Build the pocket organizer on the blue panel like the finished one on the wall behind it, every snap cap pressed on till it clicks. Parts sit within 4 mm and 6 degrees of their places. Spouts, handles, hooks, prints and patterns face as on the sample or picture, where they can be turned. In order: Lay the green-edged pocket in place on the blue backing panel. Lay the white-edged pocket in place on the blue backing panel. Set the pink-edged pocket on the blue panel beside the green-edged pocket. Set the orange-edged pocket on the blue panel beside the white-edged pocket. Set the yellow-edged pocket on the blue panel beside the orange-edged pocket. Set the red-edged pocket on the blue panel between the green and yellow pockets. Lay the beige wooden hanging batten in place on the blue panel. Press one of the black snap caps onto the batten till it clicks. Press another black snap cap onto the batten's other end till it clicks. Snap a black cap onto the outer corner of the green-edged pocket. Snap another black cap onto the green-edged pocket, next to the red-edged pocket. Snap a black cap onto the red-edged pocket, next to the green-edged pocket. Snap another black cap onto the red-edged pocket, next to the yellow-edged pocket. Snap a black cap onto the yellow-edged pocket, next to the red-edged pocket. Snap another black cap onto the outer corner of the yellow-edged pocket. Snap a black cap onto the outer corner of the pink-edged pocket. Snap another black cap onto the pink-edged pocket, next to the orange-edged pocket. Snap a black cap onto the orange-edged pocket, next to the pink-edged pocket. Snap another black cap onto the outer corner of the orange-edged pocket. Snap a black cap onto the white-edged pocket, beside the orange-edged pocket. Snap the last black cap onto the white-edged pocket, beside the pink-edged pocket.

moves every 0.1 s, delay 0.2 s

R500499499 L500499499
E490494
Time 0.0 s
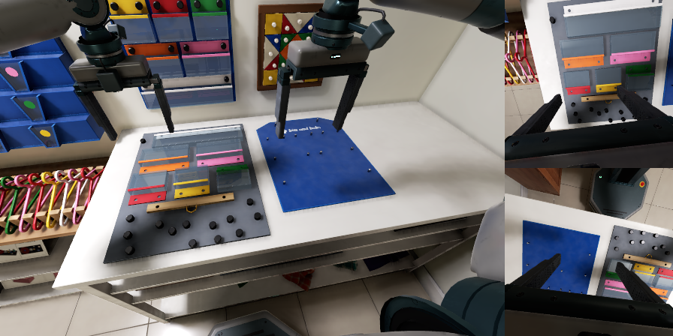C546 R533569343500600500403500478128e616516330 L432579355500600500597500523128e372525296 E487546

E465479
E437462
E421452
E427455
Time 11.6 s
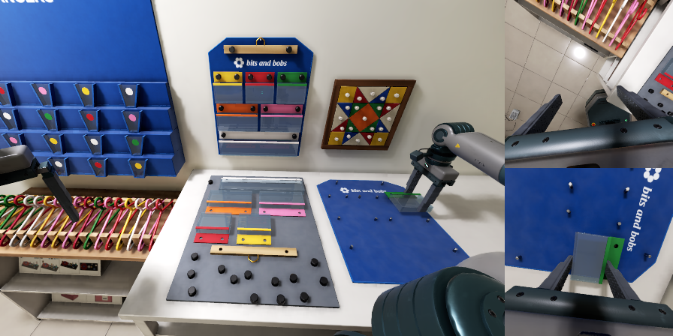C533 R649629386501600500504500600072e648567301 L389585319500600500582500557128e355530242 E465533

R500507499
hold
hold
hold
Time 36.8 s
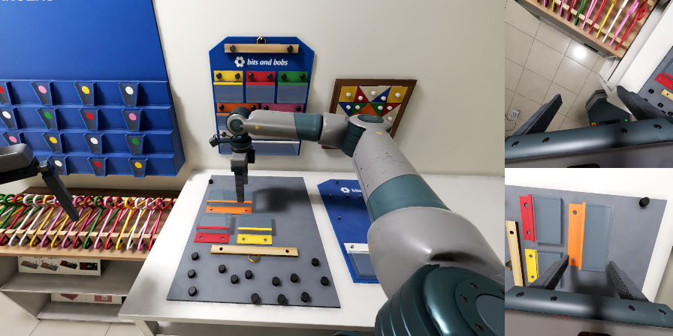C533 R489621394501600499507501600091e569554369 L390584319500600500582500557128e356530242 E465533

hold
hold
R499499499500500500500
R500499499
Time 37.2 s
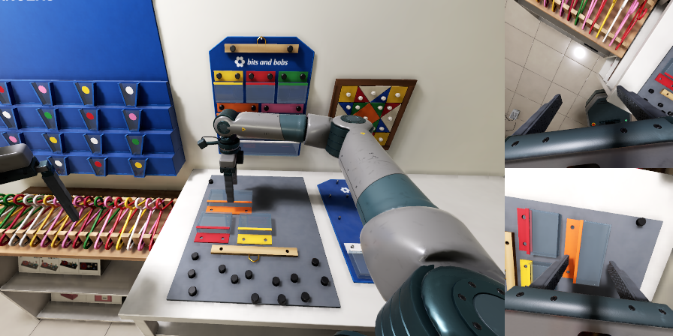C533 R483623396500600500505500600091e565555370 L390584319500600500582500557128e356530242 E465533

hold
R500500499
R498504500
R495509501
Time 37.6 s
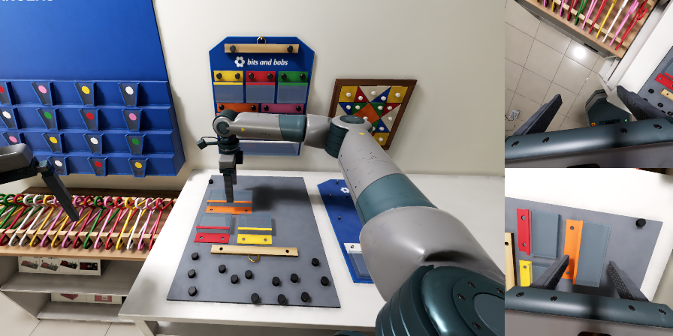C533 R483623396500600500505500600091e564555370 L390584319500600500582500557128e356530242 E465533

R495516501
R496520501
R498519500
R499515499
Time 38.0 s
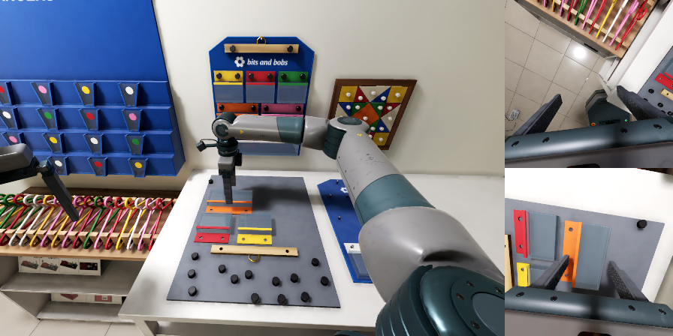C533 R482626396500600500505500600091e563557370 L390584319500600500582500557128e356530242 E465533

R500508499
hold
hold
R500500499500500500478
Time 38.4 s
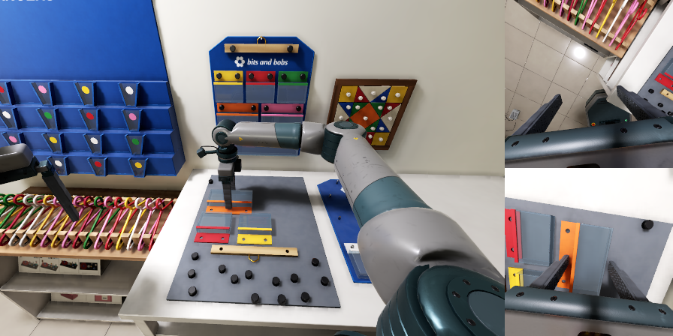C533 R482631397500600500505500600091e562559370 L390584319500600500582500557128e356530242 E465533

hold
R500499499
hold
hold
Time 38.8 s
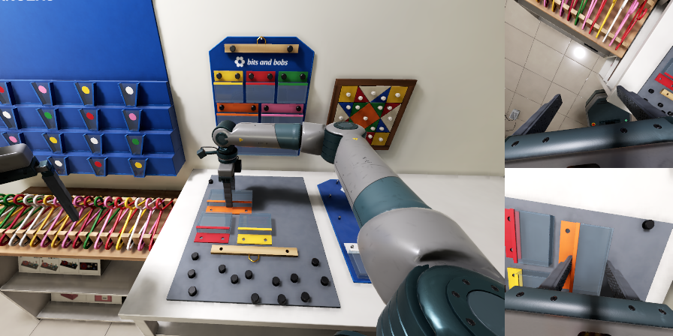C533 R482632397500600500505500600073e562559370 L390584319500600500582500557128e356530242 E465533

hold
R500492499
R502484498e500491501
R510472496500504500500e507486499
R521466492500510500500e519484497
R536470487500523500500e536487493
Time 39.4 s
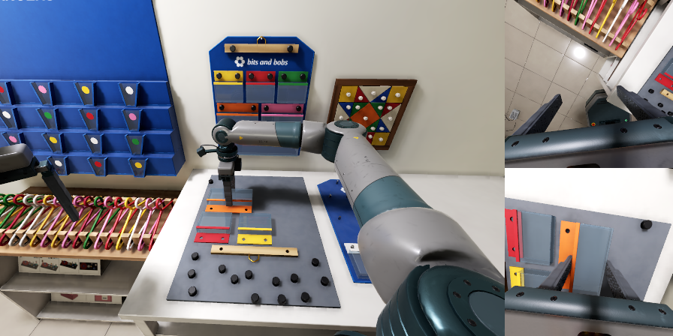C533 R482628396500600500506500600073e564557370 L390584319500600500582500557128e356530241 E465533

R548477483500536500500
R557487480500546500500
R560493480500551500500
R561497479499552500500
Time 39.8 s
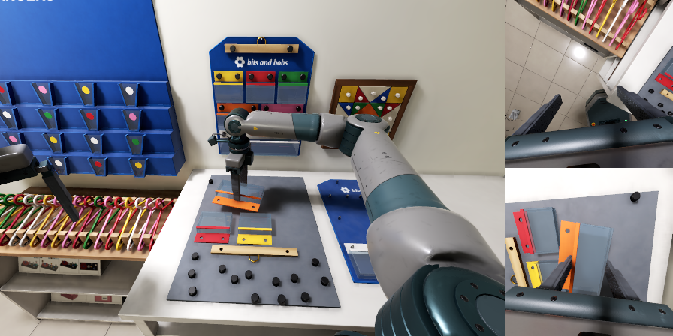C533 R496619392500600501540499592073e578553367 L390584319500600500582500557128e356530242 E465533

R560498479499553500500
R560499478499553500500
R560499478499553500500e553502471
R561499478499552500500e552501468
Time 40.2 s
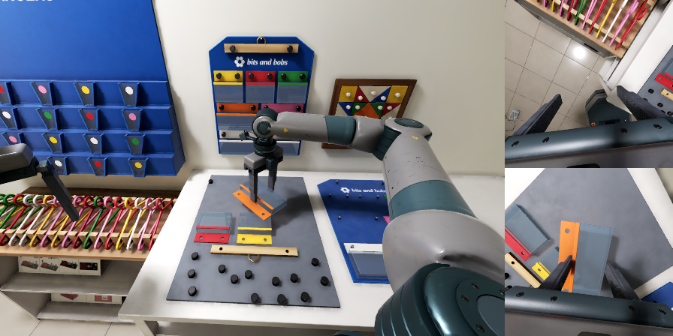C533 R516619385499600501585500553073e598554359 L390584319500600500582500557128e356530242 E465533

R561499479499552500500e550501465
R561499479500552499500
R560499479500553499500
R560498479500553499500
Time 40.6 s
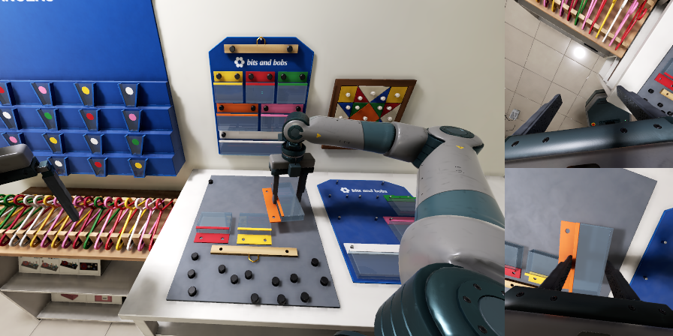C533 R536619378499600500600501495073e616555347 L390584319500600500582500557128e356530242 E465533

R560498479499553500500
R560498479499552500500
R560499478500552500500
R561499478500552500500
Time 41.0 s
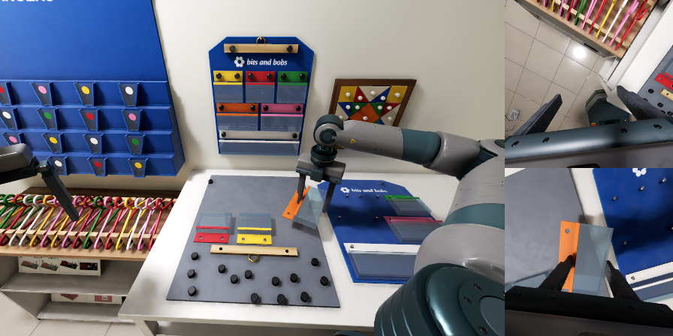C533 R556619372499600500579501438073e631557331 L390584319500600500582500557128e356530242 E465533

R561499479500552500500e534507445 Le501501503
R561500479499551500500e530507445
R559504479499548500500e526509445
R553509481500536499500
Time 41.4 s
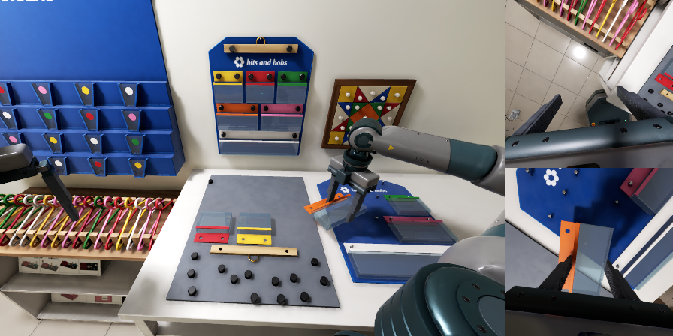C533 R577619365499600501530501405073e644559312 L390584319500600500582500557128e355530242 E465533

R543514484500523499500
R528516489
R515515494
R506510497
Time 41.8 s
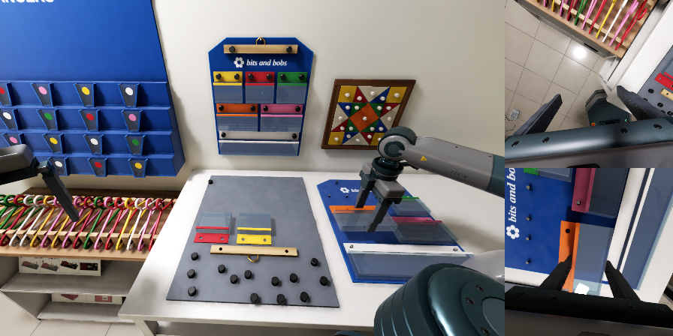C533 R592624360499600500497500400073e649561297 L390584319500600500582500557128e355530242 E465533

hold
hold
hold
hold
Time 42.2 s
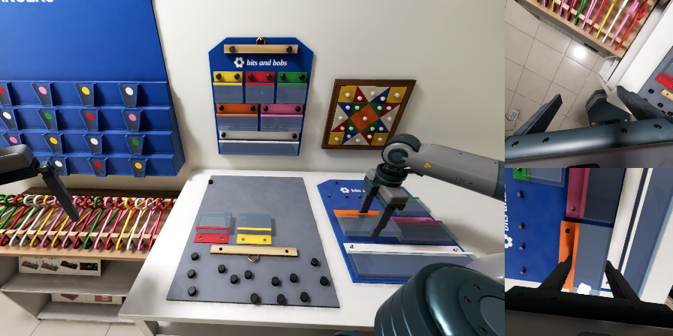C533 R593627359500600500496500400073e650561295 L390584319500600500582500557128e355530242 E465533

R499501498
R499505497500501500500
R499509497
R499511498
R500512498
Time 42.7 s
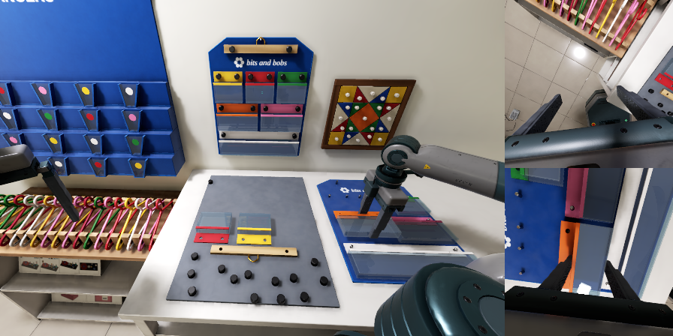C533 R593628359500600500496500400073e650561295 L390584319500600500582500557128e355530242 E465533

R500511499
R500507499
hold
hold
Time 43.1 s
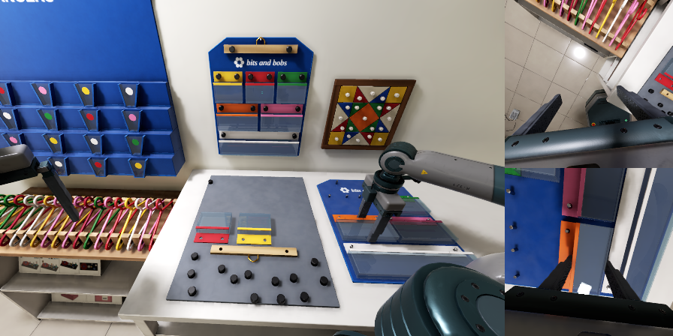C533 R593632359500600500495500400073e650560295 L390584319500600500582500557128e355530242 E465533

hold
R500499499500500500514
hold
hold
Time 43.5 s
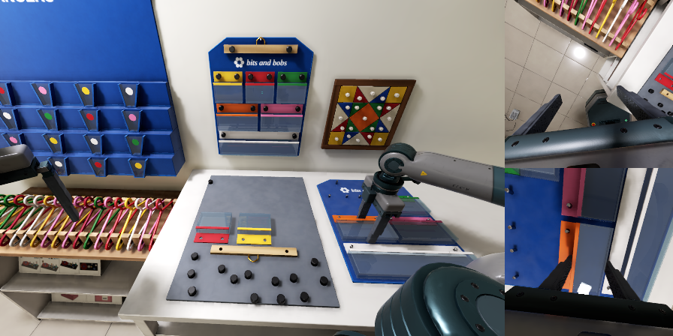C533 R593633359500600500495500400086e650560295 L390584319500600500582500557128e355530242 E465533

hold
R499495498
R499488498e501503499
R495479499501497500500e500503502
R489470500501491500500e497503509
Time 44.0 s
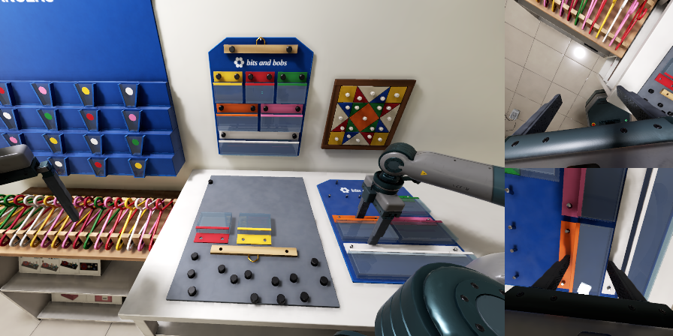C533 R593632359500600500495500400087e650561295 L390584319500600500582500557128e355530242 E465533

R478468501500481500504
R468473501500467500500
R461482501500457500500
R457489501500451500500
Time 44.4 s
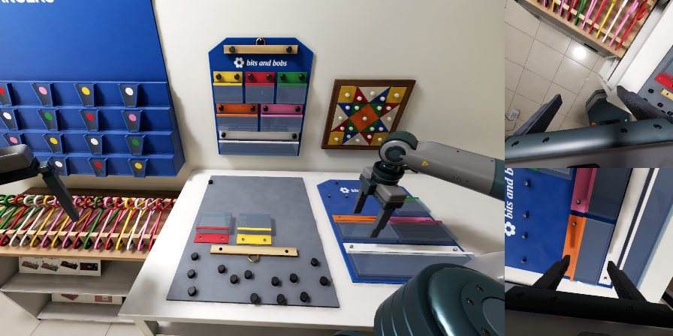C533 R587623359500600501514501401091e648561300 L390585319500600500582500557128e355530242 E465533

R456494502500450500500e482496540
R455497502500449500500e480497541
R455498501500449500500e478498541
R455498501500449500500
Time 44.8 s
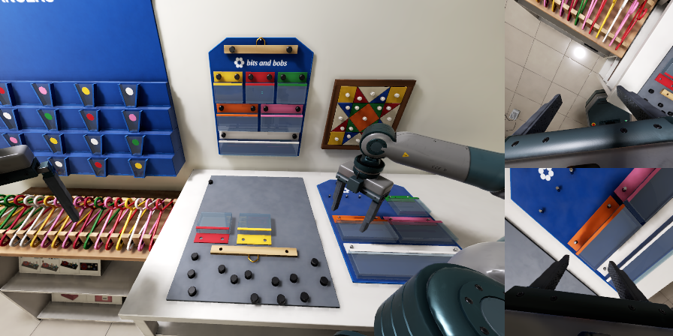C533 R573620360500600500566500424091e643559313 L390584319500600500582500557128e355530242 E465533

R455499501500449500500
R455499502500449500500
R455499502500449500500
R455499502500449501500
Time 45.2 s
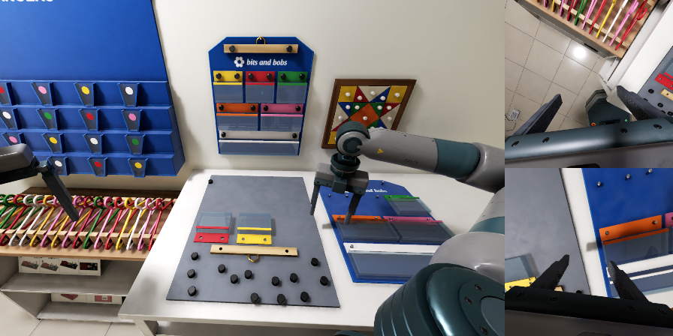C533 R558619361500600500597500474091e635557326 L390584319500600500582500557128e356530242 E465533

R455499502500449501500
R455499501500449501500
R455498501501449500500e463494535
R455498501501449500500e462493534
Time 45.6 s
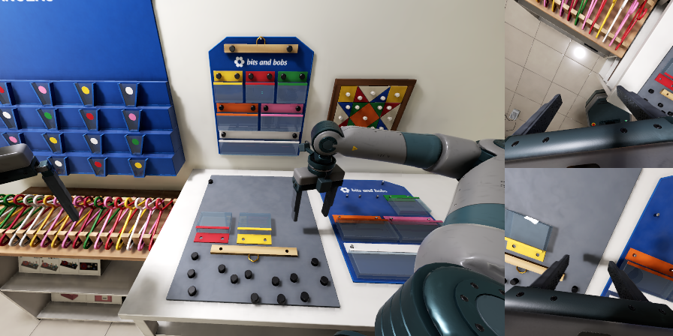C533 R543619362500600500595500533091e625556339 L390584319500600500582500557128e356530242 E465533

R455498502501449500500
R455499502500449500500
R455499502500449500500
R455500501500449500500
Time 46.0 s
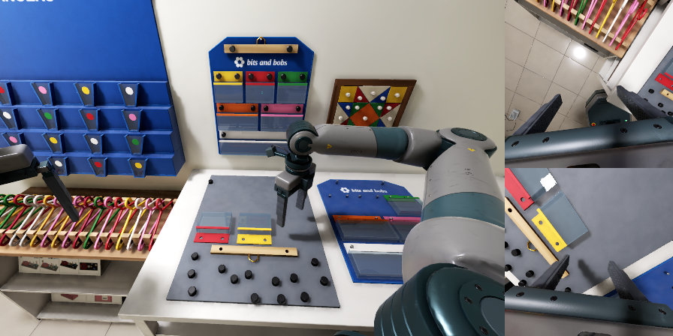C533 R528619364500600500560500580091e612554350 L390584319500600500582500557128e356530242 E465533

R455501501500456501500
R455503502500468501500e458496523
R462505501500481501500e461499519
R473506501e472500513
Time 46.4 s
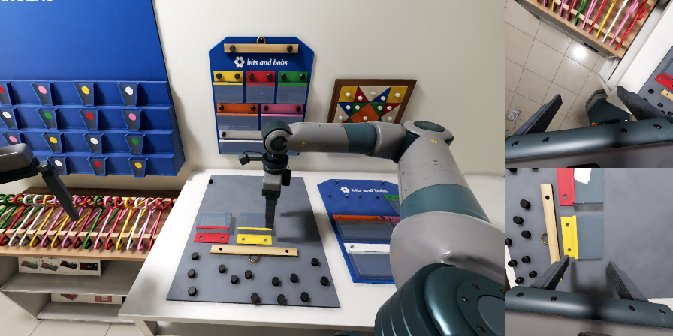C533 R513620365500600500513500599091e598554359 L390584319500600500582500557128e356530242 E465533

R484506500
R493504499
hold
hold
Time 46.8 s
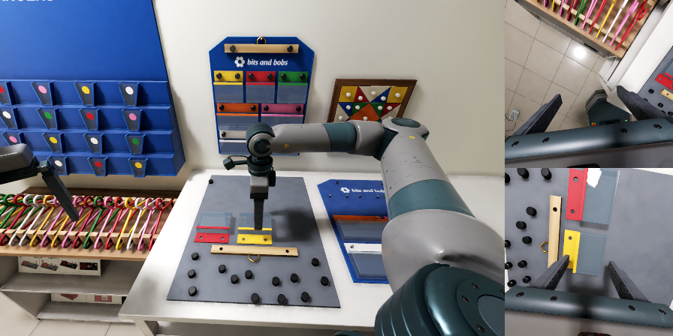C533 R506622365500600500505500600091e591554362 L390584319500600500582500557128e356530242 E465533

hold
R497504499
R494509499501499499500
R494517499
R495521499
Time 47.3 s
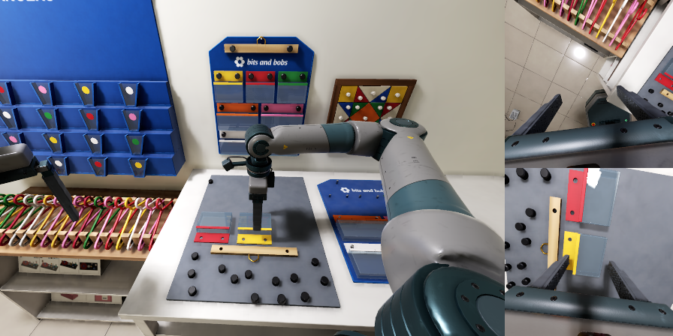C533 R505624365500600500505500600091e590555363 L390584319500600500582500557128e356530242 E465533

R498520499
R499515499
R500508499
hold
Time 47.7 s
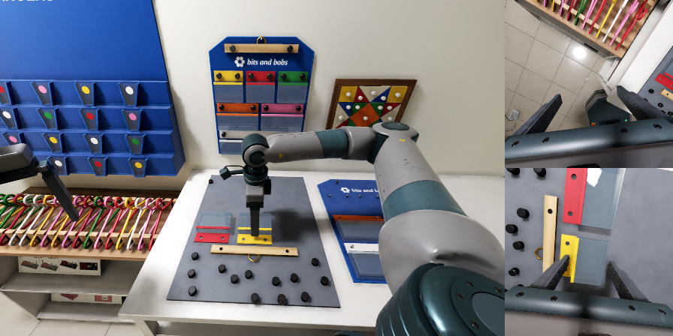C533 R504630365501600501504499600091e589557363 L390584319500600500582500557128e356530242 E465533

hold
R500500499500500500479
hold
hold
